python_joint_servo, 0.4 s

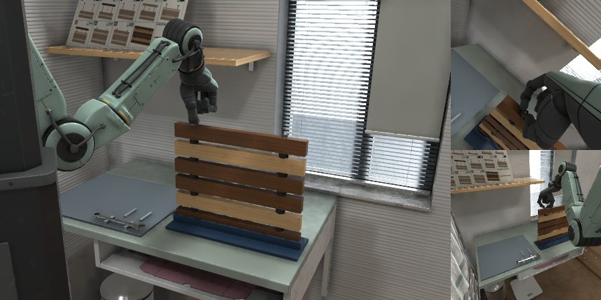R joints 70 16 114 19 -97 -25, 337 -466 1042, 0 0 -100, 80 -60 0, 0, tips 12 43 130, 32 63 132, 8 53 85, -13 50 76. Torso joints 751. Base. Camera -745 -151 1342, 89 -33 -31, -34 -94 1
arm.servo_j([1.225, 0.272, 1.987, 0.336, -1.690, -0.436])
arm.gripper.move(0.000)
arm.move_thumb(0.012, 0.043, 0.130)
arm.move_index(0.032, 0.063, 0.132)
arm.move_middle(0.008, 0.053, 0.085)
arm.move_ring(-0.013, 0.050, 0.076)
torso.move(0.751)
base.move(0.000, 0.000, 0.000)

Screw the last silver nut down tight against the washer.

arm.servo_j([1.225, 0.272, 1.985, 0.336, -1.688, -0.437])
arm.move_thumb(0.021, 0.046, 0.127)
arm.move_index(0.027, 0.061, 0.129)
arm.move_middle(0.008, 0.053, 0.086)
arm.move_ring(-0.013, 0.050, 0.077)
